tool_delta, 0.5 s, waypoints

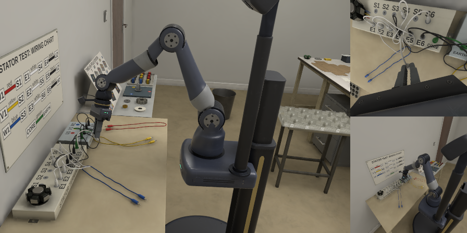R -287 656 1184, -13 94 -31, -56 19 81, 10. Base. Camera 794, 3 42 91, 100 -7 0

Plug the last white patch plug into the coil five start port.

R610538526478555500490 B500500500
